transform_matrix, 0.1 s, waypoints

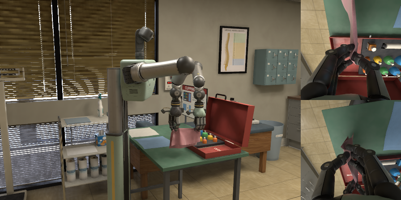R 317 -101 199, 0 0 -100, -54 84 0, 0, tips 0 -11 146, 23 -4 144, 0 6 149, -23 -3 145. L 463 -6 179, 1 0 -100, -53 85 0, 0, tips 0 9 146, 23 1 145, 0 -8 149, -23 1 145. Base. Camera 520 -1669 631, -23 96 -15, 97 23 0
right matrix: -0.841 -0.540 -0.003 0.317 -0.540 0.841 -0.002 -0.101 0.004 0.000 -1.000 0.199; gripper: 0.000; thumb: 0.000 -0.011 0.146; index: 0.023 -0.004 0.144; middle: 0.000 0.006 0.149; ring: -0.023 -0.003 0.145
left matrix: -0.848 -0.530 0.006 0.463 -0.530 0.848 -0.001 -0.006 -0.005 -0.004 -1.000 0.179; gripper: 0.000; thumb: 0.000 0.009 0.146; index: 0.023 0.001 0.145; middle: 0.000 -0.008 0.149; ring: -0.023 0.001 0.145
base: 0.000 0.000 0.000

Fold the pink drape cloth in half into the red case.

right matrix: -0.838 -0.546 0.002 0.329 -0.546 0.838 -0.004 -0.098 0.001 -0.005 -1.000 0.199; thumb: 0.000 0.001 0.140; middle: 0.000 -0.006 0.144; ring: -0.023 -0.004 0.144
left matrix: -0.849 -0.529 0.006 0.474 -0.529 0.849 -0.001 -0.003 -0.005 -0.004 -1.000 0.179; thumb: 0.000 -0.003 0.140; index: 0.023 0.004 0.144; middle: 0.000 0.005 0.144; ring: -0.023 0.001 0.144
base: -0.001 0.000 0.000
